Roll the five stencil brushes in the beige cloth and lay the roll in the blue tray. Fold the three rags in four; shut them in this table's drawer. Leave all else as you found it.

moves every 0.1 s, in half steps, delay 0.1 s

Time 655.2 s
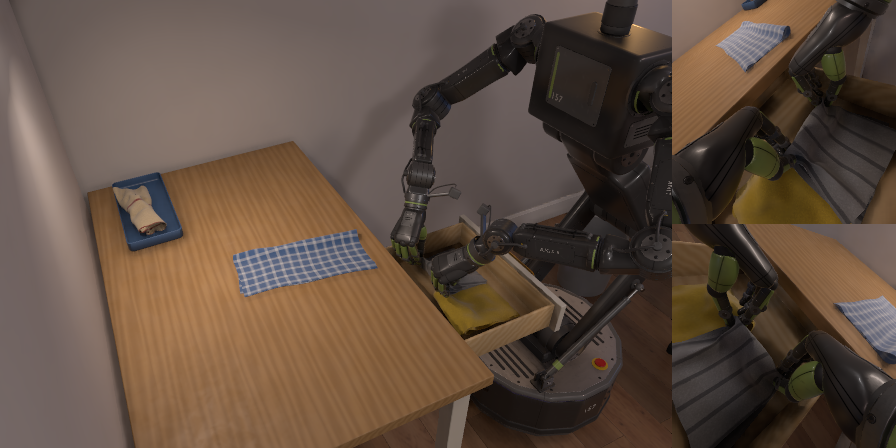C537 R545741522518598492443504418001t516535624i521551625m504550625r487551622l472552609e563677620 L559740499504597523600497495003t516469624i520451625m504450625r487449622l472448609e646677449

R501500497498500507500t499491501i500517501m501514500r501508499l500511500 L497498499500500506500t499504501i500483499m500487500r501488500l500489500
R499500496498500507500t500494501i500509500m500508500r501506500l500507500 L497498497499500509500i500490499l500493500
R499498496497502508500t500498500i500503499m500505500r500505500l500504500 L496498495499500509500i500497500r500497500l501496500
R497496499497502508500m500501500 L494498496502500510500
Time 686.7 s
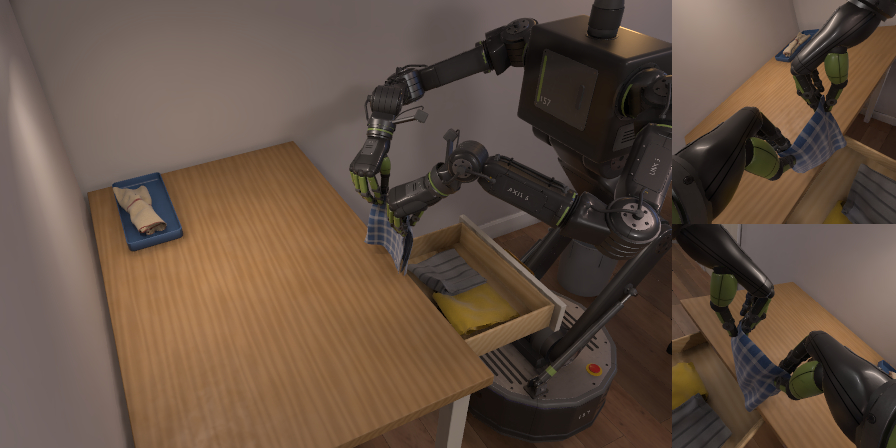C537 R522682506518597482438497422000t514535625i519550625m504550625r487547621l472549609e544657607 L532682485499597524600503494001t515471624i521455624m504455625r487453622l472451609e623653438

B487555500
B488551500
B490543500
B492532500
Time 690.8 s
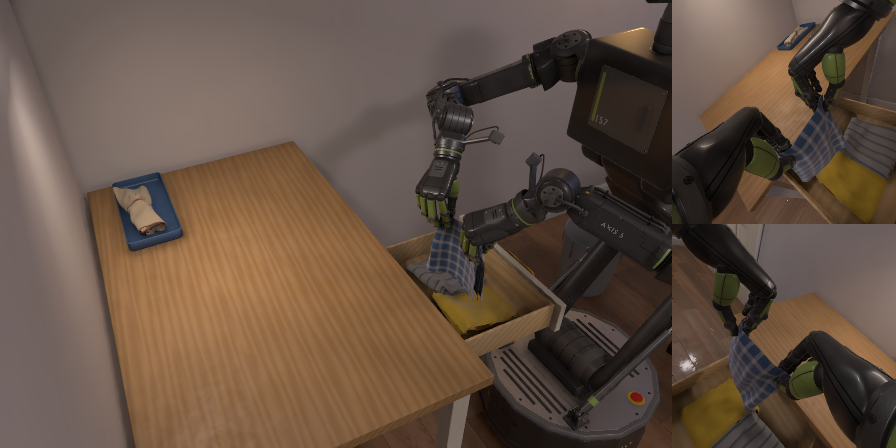C537 R555684487516597483439496421000t514535625i519550625m504550625r487547621l472549609e568660589 L565685466498597523599504490001t515471624i521455624m504455625r487453622l472451609e651656409

R541512518500498500500 L541512518500504500500
R541514516 L541514516500504500500
R540514514502498499500 L538514515499506498500
R538516515 L538516515
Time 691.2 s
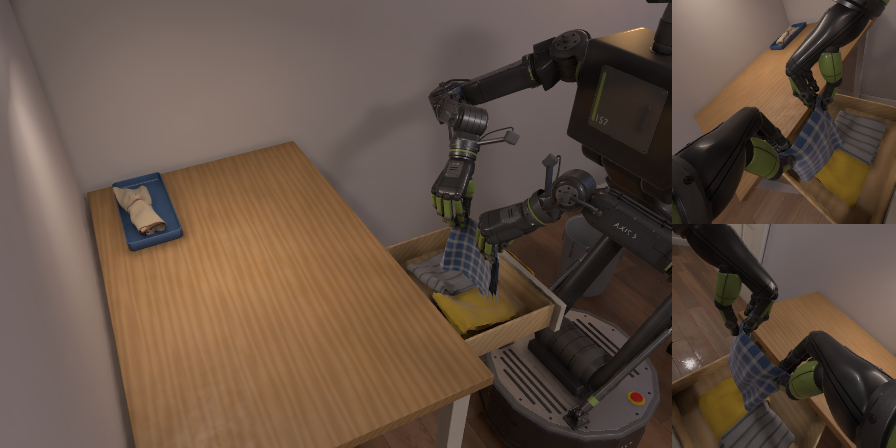C537 R565688491517597483440496420000t514535625i519550625m504550625r487547621l472549609e570663594 L575688470500597523599503487001t515471624i521455624m504455625r487453622l472451609e657659407

R538518515 L537518518497504499500
R538522515503498501500 L537522518497504499500
R536524516 L536522514497506499500
R534526515 L533524513
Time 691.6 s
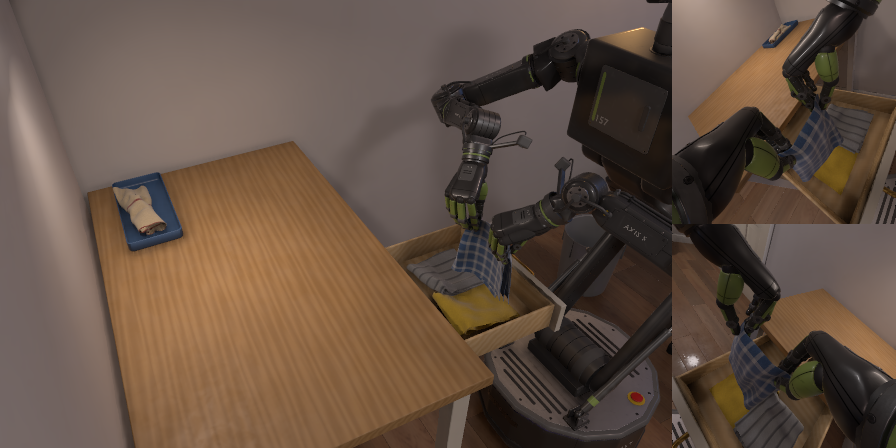C537 R573692494517597485441497419000t514535625i519550625m504550625r487547621l472549609e573666596 L583693474501598521599502483001t515471624i521455624m504455625r487453622l472451609e661661406

R530526512502500499500 L531524514499504498500
R530526510502498499500 L529528514499504498500
R530530510502498499500e508508510 L528530511497504499500e514506499
R528534511503498501500e509508507 L526534511497504499500
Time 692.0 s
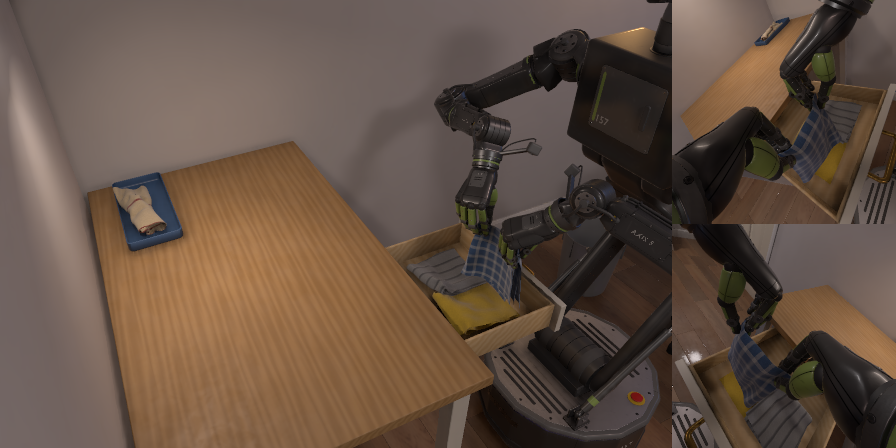C537 R579698496517597486441498419000t514535625i519550625m504550625r487547621l472549609e575669598 L589698476503598521598501480001t515471624i521455624m504455625r487453622l472451609e664663407

R525536509504498500500e513514506 L523534508497504499500
R520540507 L520538507497504499500
R513542506 L513540506
R508540505500498500500 L510540505500502500500
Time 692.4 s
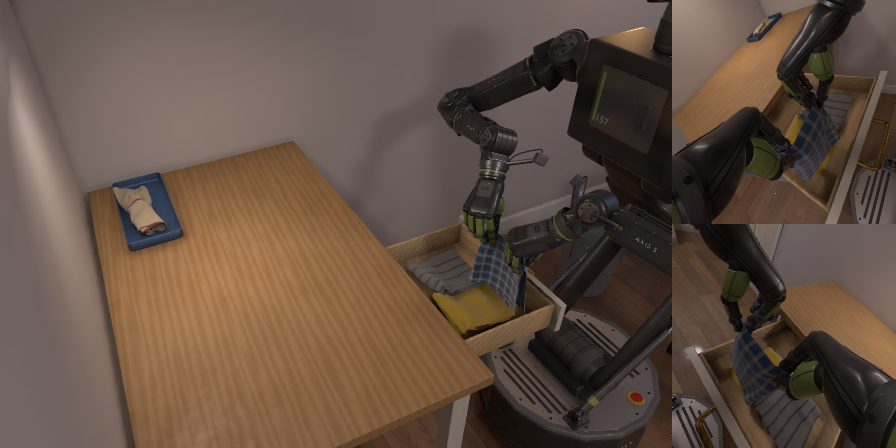C537 R584706498517598488442500418000t514535625i519550625m504550625r487547621l472549609e578671600 L593705478504598519597500477001t515471624i521455624m504455625r487453622l472451609e668665407

R506536504 L506534504500504500500
R505522502 L503520501
R503508501 L503508501
hold
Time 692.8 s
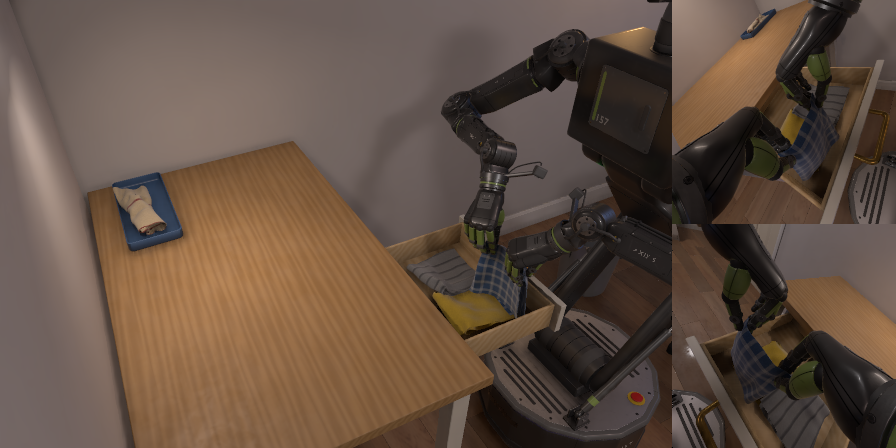C537 R585714499517598488443500418000t514535625i519550625m504550625r487547621l472549609e581674601 L595713478505598518597500475001t515471624i521455624m504455625r487453622l472451609e670667408

hold
hold
hold
hold
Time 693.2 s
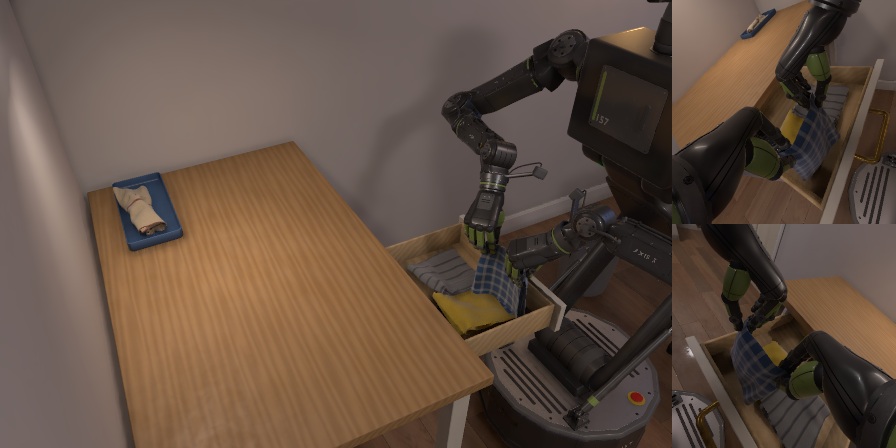C537 R585714499517598488443500418000t514535625i519550625m504550625r487547621l472549609e581674601 L595713478505598518597500475001t515471624i521455624m504455625r487453622l472451609e670668408

hold
hold
hold
hold
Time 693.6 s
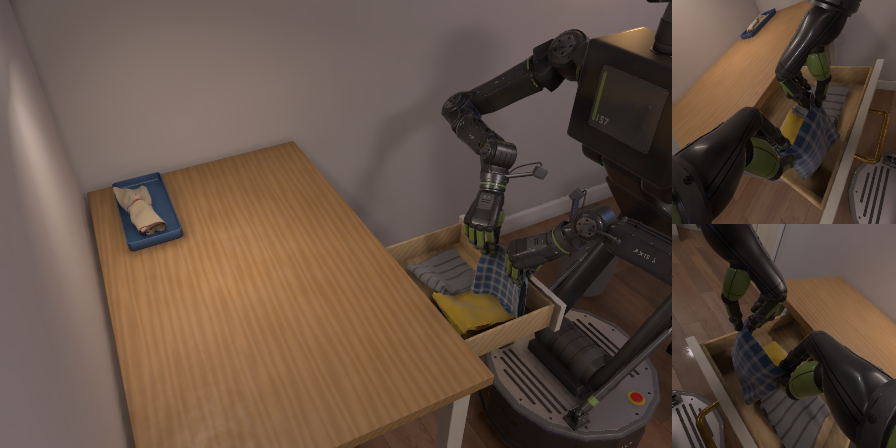C537 R585714499517598488443500418000t514535625i519550625m504550625r487547621l472549609e581674601 L595713478505598518597500476001t515471624i521455624m504455625r487453622l472451609e670668408

R505490502500502500500 L503492503500498500500
R508484503500504500500 L508486503501496497500
R510482505499504498500 L510484505501494497500
R513486506500506496500 L510486505501494497500
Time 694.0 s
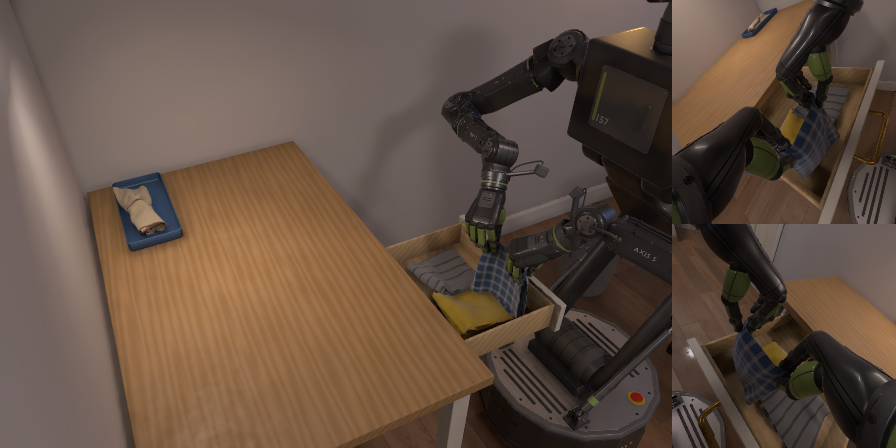C537 R586712499517598488441500419000t514535625i519550625m504550625r487547621l472549609e581674601 L596711479505598519597499477001t515471624i521455624m504455625r487453622l472451609e670667408

R516492509502506495500 L510492505503494497500
R518496508500506496500 L510496505503496497500
R518498508500508494500 L513498506503496497500
R519498510502510493500 L514498508504494499500
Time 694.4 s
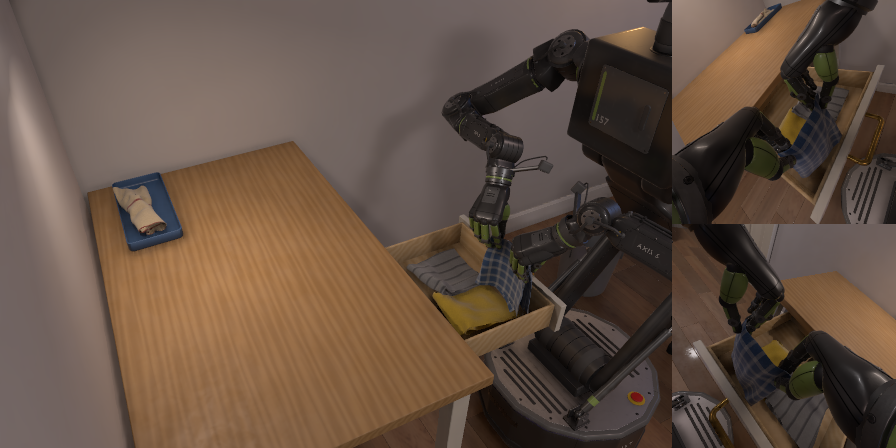C537 R589710501520597487438503422000t514535625i519550625m504550625r487547621l472549609e582675602 L598710480507598521598497481001t515471624i521455624m504455625r487453622l472451609e671668408

R521498509501510491500 L513498506504494499500
R523498508501510491500 L513498506503494497500
R519500510502508493500 L513500506505494496500
R516500509500508494500 L511500506
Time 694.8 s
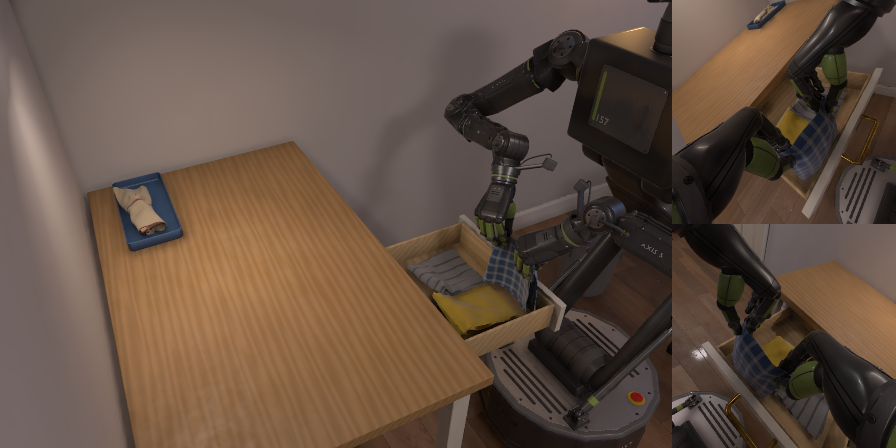C537 R593710502525596486433507426000t514535625i519550625m504550625r487547621l472549609e583677602 L600710481508597524599496485001t515471624i521455624m504455625r487453622l472451609e672668408

R514498508500506494500 L508498505504496499500
R513498506500504496500 L508498503
hold
R505498502499502498500
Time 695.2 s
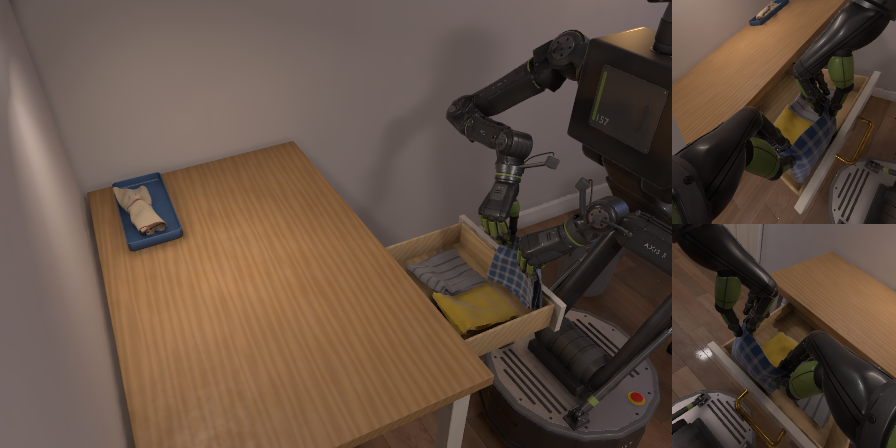C537 R596710503528595485430510429000t514535625i519550625m504550625r487547621l472549609e585678603 L602710482508596527599495488001t515471624i521455624m504455625r487453622l472451609e673669408

hold
R501498502500500500500
hold
hold
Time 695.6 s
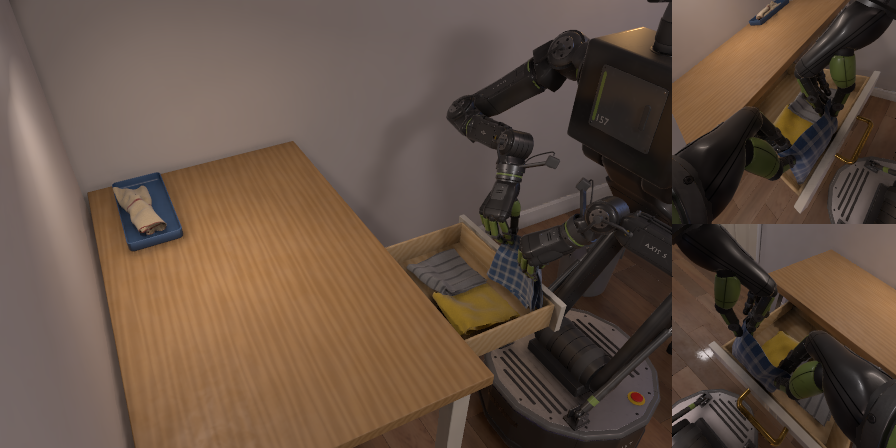C537 R596710504529595485429510430000t514535625i519550625m504550625r487547621l472549609e585678603 L602710482508596527599495488001t515471624i521455624m504455625r487453622l472451609e673669408

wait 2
R500500500
R497508499499498503500 L500508500
R493516498498498505500 L497516499499502503500
R489520498498498505500 L496520500497504503500
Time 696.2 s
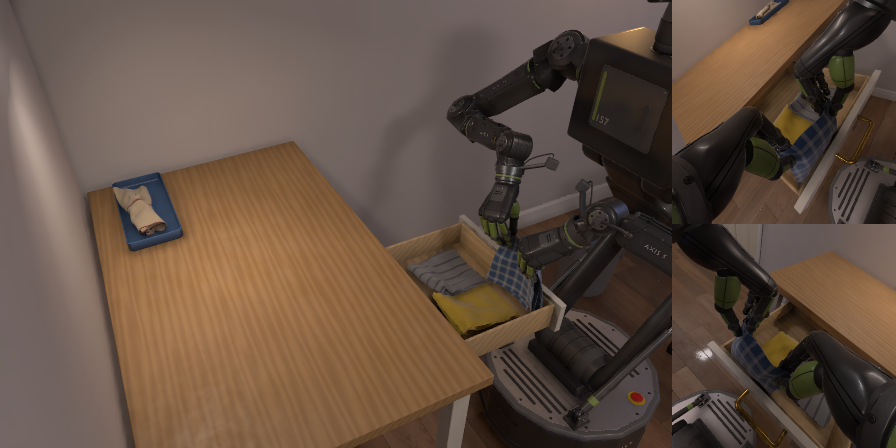C537 R595712503527595485430509429000t514535625i519550625m504550625r487547621l472549609e585678603 L602712481508596526599495487001t515471624i521455624m504455625r487453622l472451609e674669408

R485516495498496505500 L492518497497504503500
R482510492498496505500 L488512496498502505500
R477506492498496505500 L484508493500502504500
R477506492498498505500e491492499 L482506492500504504500
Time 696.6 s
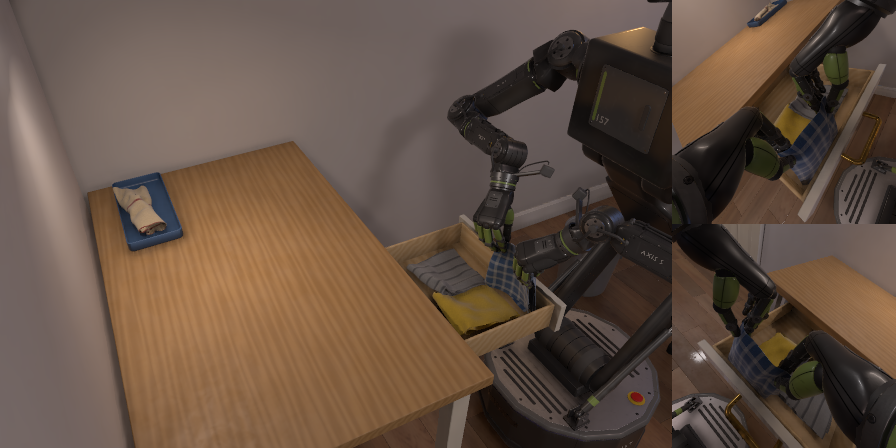C537 R591715502524596484432505427000t514535625i519550625m504550625r487547621l472549609e585678603 L599716480506597525599498485001t515471624i521455624m504455625r487453622l472451609e674670409

R477504492498498505500 L479506491
R477506492498496505500 L480506493499502503500
R477506490498496505500 L482506492499502503500
R479506491498498505500 L484508491498504505500
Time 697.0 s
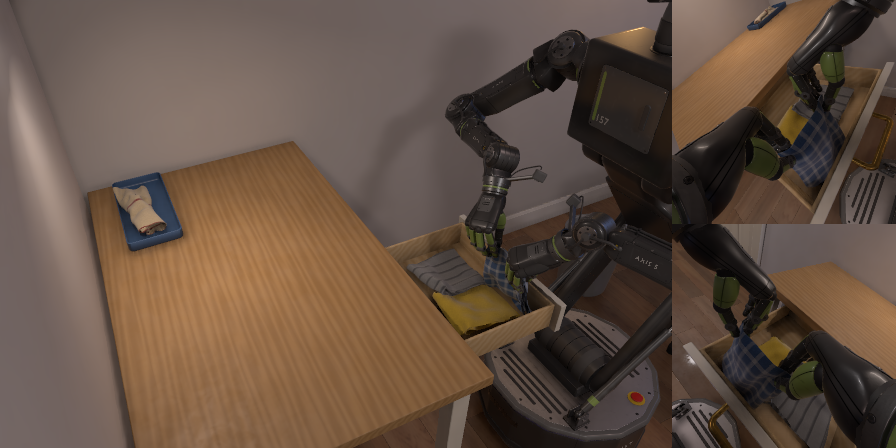C537 R586717499521596483433502425000t514535625i519550625m504550625r487547621l472549609e584677603 L594718478504597524599500483001t515471624i521455624m504455625r487453622l472451609e672670409

R481506490497498503500 L484508491
R479508491498498505500 L482508492497502503500
R479508491498498505500 L482508492497502503500
R479510491500498504500 L482510492497502503500
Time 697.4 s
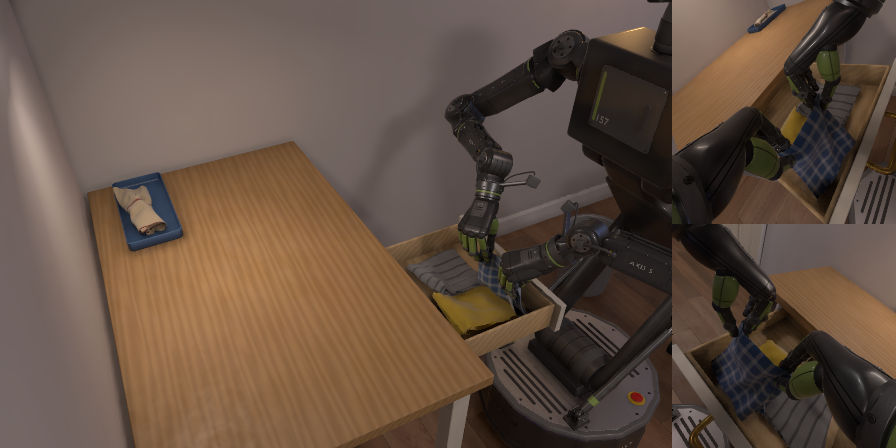C537 R581719497518597482434498424000t514535625i519550625m504550625r487547621l472549609e583677602 L590720476502597522598502481001t515471624i521455624m504455625r487453622l472451609e671670410

R479510491500498504500 L482510492499502503500
R482510492498498505500 L482510492499502503500
R482510492 L484510491499502503500
R482512492499496503500 L484512491497504503500
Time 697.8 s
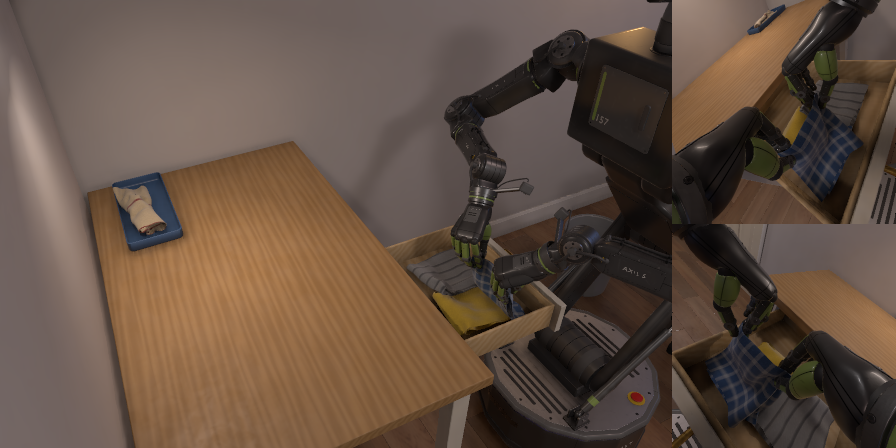C537 R577722495516597482436496424000t514535625i519550625m504550625r487547621l472549609e583677600 L586722474501598521598504479001t515471624i521455624m504455625r487453622l472451609e669671410

R480512493499496503500 L482512492497504503500
R482514492499496503500 L482514492500504504500
R482514492499498503500 L484514491
R482514492499498503500 L484516491e489498500
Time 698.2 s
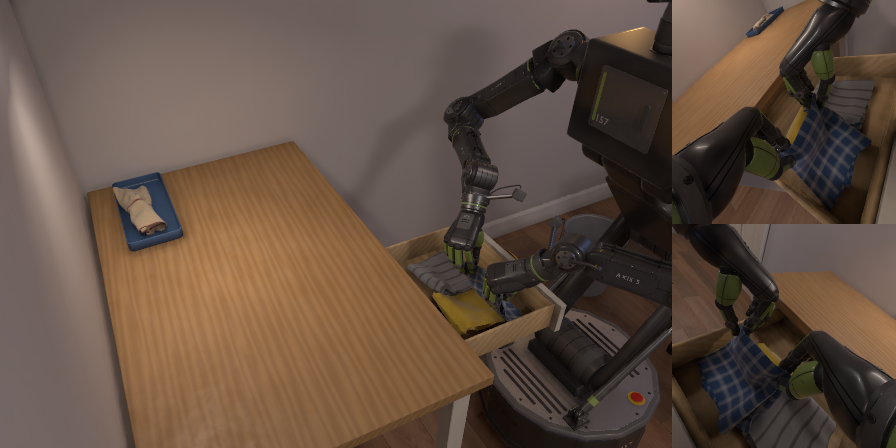C537 R572725493515597481438495422000t514535625i519550625m504550625r487547621l472549609e582677598 L582726472499598520597506477001t515470624i521454624m504455625r487453622l472451609e667671411

R483514494499498503500 L484514491499502503500
R483516494497500503500 L482516492500502504500
R482516492497500503500 L482516492
R482518492498500505500 L482520492501500504500
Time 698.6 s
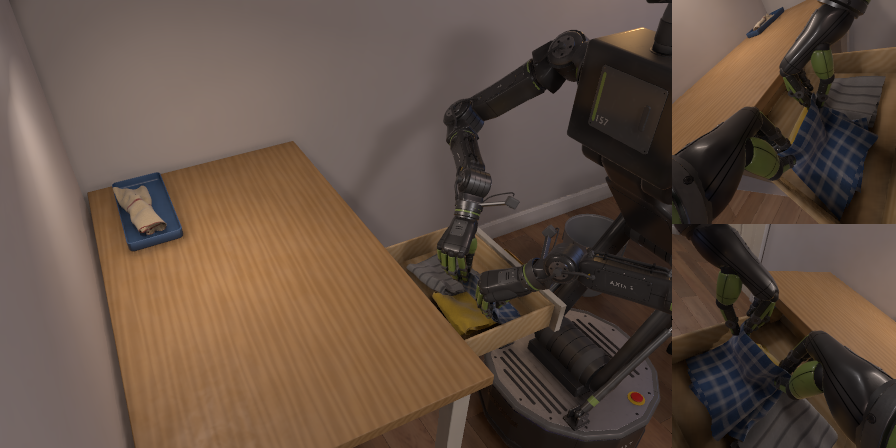C537 R569729491513597480438493422000t514535625i519550625m504550625r487547621l472549609e582678597 L578729470498598520597507476001t515470624i521454624m504455625r487453622l472451609e665671411

R480516493 L481518490
R484514493499500503500 L486516492501500504500
R487510494499500503500 L490510495
R495504498499500503500 L495506498
